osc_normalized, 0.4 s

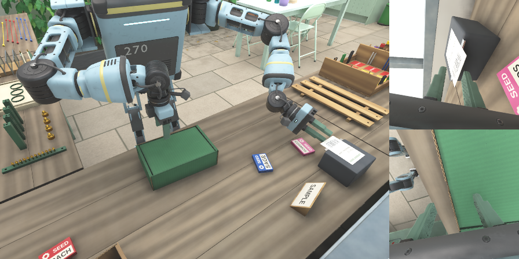R 448 -60 116, -4 -1 -100, 100 8 -4, 64. L 680 467 88, 87 42 -26, -26 -6 -96, 28. Base. Camera 1037 -188 634, -69 29 -66, 39 92 0

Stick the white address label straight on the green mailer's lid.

[0.000, 0.000, 0.000, 0.000, 0.000, 0.000, -0.17, 0.054, 0.011, -0.004, 0.000, 0.000, 0.000, 0.49, 0.000, 0.000, 0.000]
